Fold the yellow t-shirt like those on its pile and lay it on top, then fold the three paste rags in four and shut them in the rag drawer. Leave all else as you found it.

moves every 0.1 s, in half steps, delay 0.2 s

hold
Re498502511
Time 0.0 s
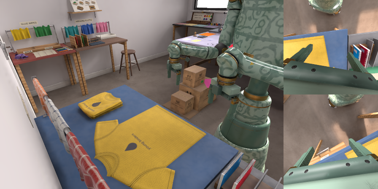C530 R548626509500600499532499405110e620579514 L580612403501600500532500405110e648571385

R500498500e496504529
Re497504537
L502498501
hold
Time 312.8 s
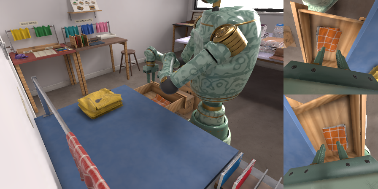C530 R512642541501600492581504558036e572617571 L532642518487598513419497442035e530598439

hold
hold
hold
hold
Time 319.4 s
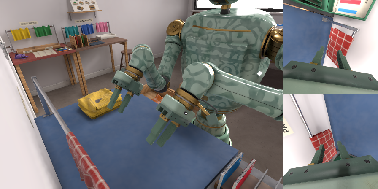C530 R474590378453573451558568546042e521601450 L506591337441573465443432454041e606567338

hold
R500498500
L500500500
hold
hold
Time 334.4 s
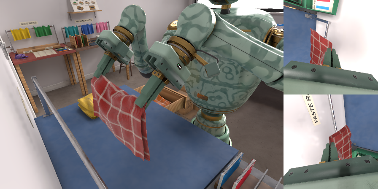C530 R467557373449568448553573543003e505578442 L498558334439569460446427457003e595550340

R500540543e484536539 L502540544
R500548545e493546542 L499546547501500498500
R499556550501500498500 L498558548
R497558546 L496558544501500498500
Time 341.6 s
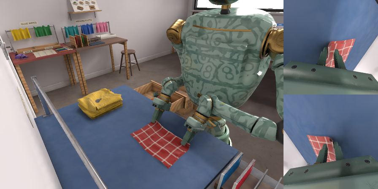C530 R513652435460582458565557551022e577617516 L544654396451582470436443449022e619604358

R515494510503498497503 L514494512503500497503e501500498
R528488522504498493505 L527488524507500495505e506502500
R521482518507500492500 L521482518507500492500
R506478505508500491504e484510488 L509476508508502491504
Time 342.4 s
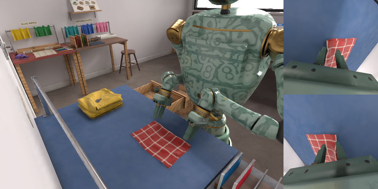C530 R515645437468588464569548555031e572620513 L548646399458588477431452445031e618603357

hold
hold
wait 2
R487498491507488501503 L500498506504486498500
R472496481516476500504 L499494510511474499500
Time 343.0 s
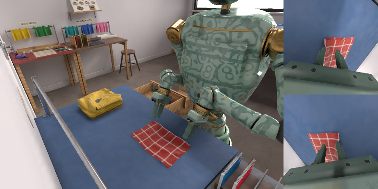C530 R515644437469588464569547555031e571620512 L547645398458588477431453445031e617602356

R466494478518472500500 L496494510514470499500
R469494478517472499500 L495494509513470498500
R473494476517472499500 L496496510511470499500
R476494476517472499504 L495496512513468501503
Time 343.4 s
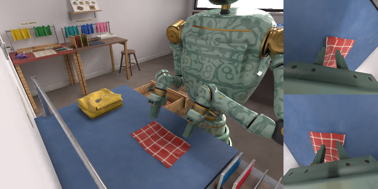C530 R509644433475592469558540571035e554624506 L547644400464590477442458430031e616606362

R476496476517472499500e412496476 L494496513513470501500
R477496475516472500500e415490476 L494496513511470499500
R481496476516472500500e424486474 L494498513511470499500
R484496476517470499504 L494496513513470501500
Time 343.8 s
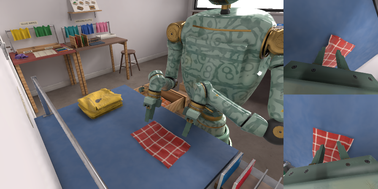C530 R504643428481595476541530586039e535623500 L546644403469592478460466415034e614611368

R487498475517470499500 L494498513513470501500
R490498475517472499500 L494500513511470499500
R493498475514472499500 L491498513511470499500
R494498473510470498503 L491498513510470501500
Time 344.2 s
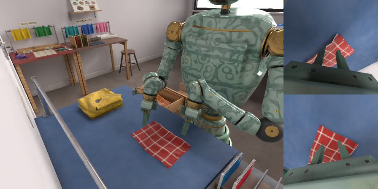C530 R501643422485598485519517597043e520619493 L544643405475595480482475405034e612614375

R498498472508470497500 L491500513510470501500
R499498470507468495500 L488502514510470501500
R501500469507468492500 L485502514510470501500
R502500467507468492500 L484500512508468499500
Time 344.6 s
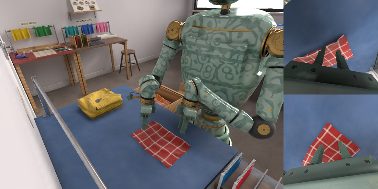C530 R499643416489599491497509600046e514615486 L542643408479596482505483402034e609616382

R505500464505468494500 L483500514510468501500
R505502464504468495503 L481502515510470501500
R506502463507468495500 L480502514510470501500
R507502461507468495500e503484454 L480502514507470501503
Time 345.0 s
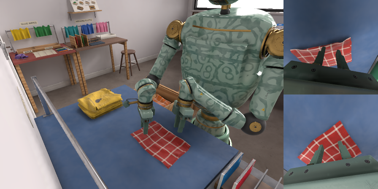C530 R500643407497600495469504595049e511612478 L537644412484598486532491406034e606618389

R509502460505468494500e512486452 L478504516507468501500
R510502461505470494500e515486452 L477504514510468501500
R511504460507468495500e518484449 L474504515510470501500
R513504461505470497503e518484452 L477504514509472502500
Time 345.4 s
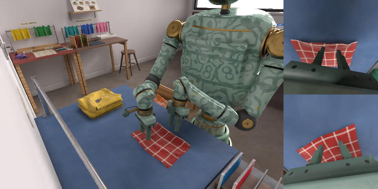C530 R501644400502600499449501586049e512608467 L533645415487598488551497414037e601618396

R510500477503482497500e512490474 L486502509506482502500
hold
hold
hold
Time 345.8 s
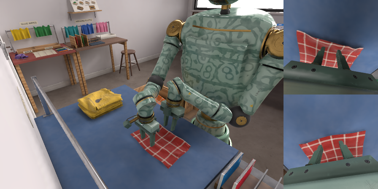C530 R503645393504600504435500576052e515605460 L529646417488599491565501424037e599617399

R500500500
hold
hold
L500512500499500502500
R502500501501500498500 L498524499497500503500
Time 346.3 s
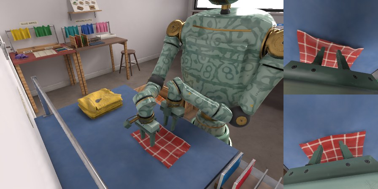C530 R503645393504600503435500576052e515605460 L529646417488599491565501424037e599617398

L498528499495500503500
R502498501501500498500 L500528500
R500498503503500497500 L500528500497502503500
L500526500496502505500e506498478
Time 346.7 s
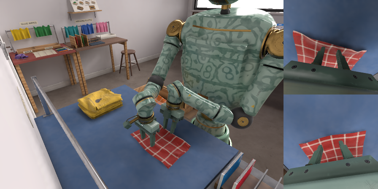C530 R503645393505600504435500576052e515605460 L529652417486598488565500424037e600617395

L500516500497500503497
hold
hold
hold
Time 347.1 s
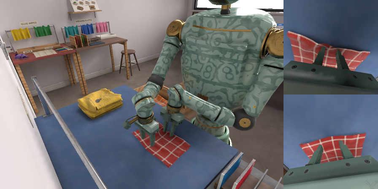C530 R503645393506600505435500576052e514605460 L528656417484598487565500424034e601617393

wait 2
L500500500500500500503
L500502500
L500504500
L500504500500500500497
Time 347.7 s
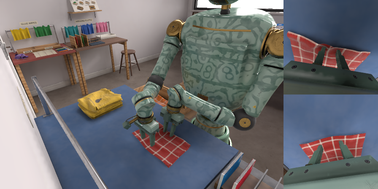C530 R503645393506600505435500576052e514605460 L528656416484598487565500424036e601617393

L500504500
hold
hold
hold
